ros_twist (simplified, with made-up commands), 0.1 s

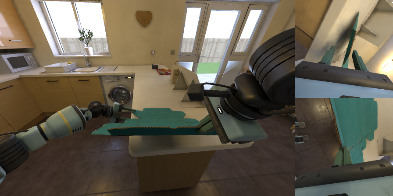R 424 -102 226, 38 18 -91, 90 16 40, 2. L 654 188 52, 37 -85 -36, 41 -20 89, 52. Base. Head 10 29. Camera 198 16 439, 86 15 -49, 17 -99 0

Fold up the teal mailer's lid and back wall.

right_twist: {linear: {x: 0.000, y: 0.000, z: 0.000}, angular: {x: 0.00, y: 0.00, z: 0.00}}
right_gripper: {position: 0.000}
left_twist: {linear: {x: 0.017, y: -0.068, z: 0.013}, angular: {x: 0.00, y: 0.00, z: 0.00}}
left_gripper: {position: 0.032}
cmd_vel: {linear: {x: 0.000, y: 0.000}, angular: {z: 0.00}}
head: {pan: 0.00, tilt: 0.00}
